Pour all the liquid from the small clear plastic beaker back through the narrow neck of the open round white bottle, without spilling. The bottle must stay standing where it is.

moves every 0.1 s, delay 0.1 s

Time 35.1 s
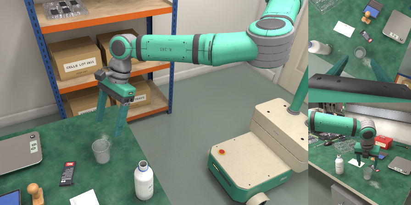C539 R460649403475594475428499570088e571569395

hold
hold
R500500500
hold
hold
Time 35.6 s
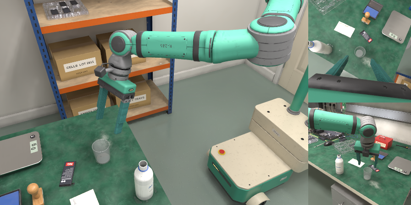C539 R461648403475594475428499569088e571568395

hold
hold
hold
hold
hold
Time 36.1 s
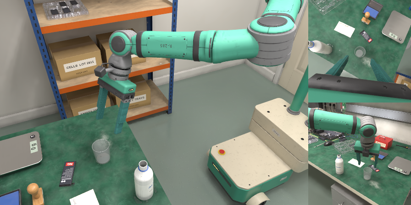C539 R461648403475594475428499569088e571568395

hold
hold
hold
hold
hold
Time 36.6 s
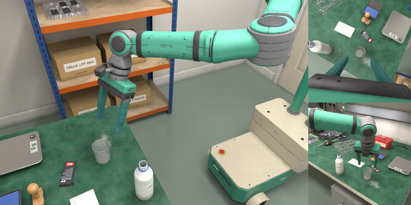C539 R461648403475594475428499569088e571568395

hold
hold
hold
hold
hold
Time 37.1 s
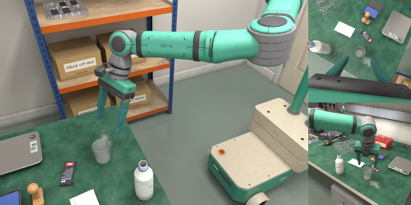C539 R461648403475594475428499569088e571568395

done
